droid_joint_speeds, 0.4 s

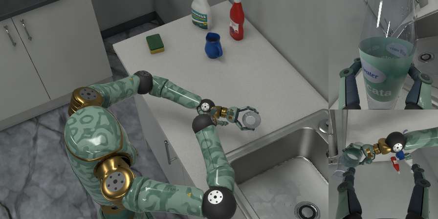R joints 108 49 -98 126 74 -46 -32, 394 -19 237, 46 57 -68, -57 78 26, 83, tips 0 -50 96, 0 49 97. L joints 65 28 -83 82 129 12 -9, 548 -31 132, 72 -69 -7, -57 -54 -62, 45, tips 0 32 96, 0 -24 97. Torso joints 456. Camera -1 -778 1330, 19 61 -77, 90 -42 -11

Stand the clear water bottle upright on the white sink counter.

[-0.62, 0.16, -0.01, 0.00, -0.97, 0.75, -0.08, 0.00, 0.000, 0.000, 0.000, 0.000, 0.000, 0.000, -0.68, 0.37, 0.98, 0.32, -0.08, -0.95, 0.22, 0.63, 0.000, 0.000, 0.000, 0.000, 0.000, 0.000, 0.000]
